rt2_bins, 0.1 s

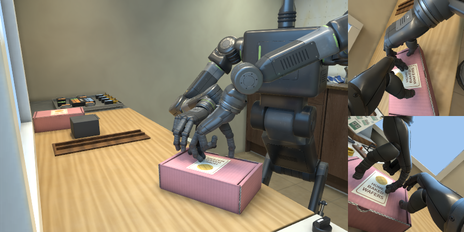R 532 -80 937, 50 2 -87, 87 2 50, 37, tips 15 22 124, 24 74 125, 6 74 125, -10 40 66, -22 39 59. L 515 8 933, -6 15 -99, -42 89 16, 65, tips 14 -7 125, 24 -85 125, 5 -90 125, -10 -40 66, -22 -39 59. Base. Camera 1127 376 1223, -74 -62 -24, -64 77 -3

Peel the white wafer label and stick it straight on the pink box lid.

0 128 128 128 128 128 128 143 128 128 128 128 128 128 128 128 128 128 128 128 128 128 128 121 128 128 128 128 128 82 128 128 128 128 128 128 129 128 128 128 128 128 128 128 128 128 128 128
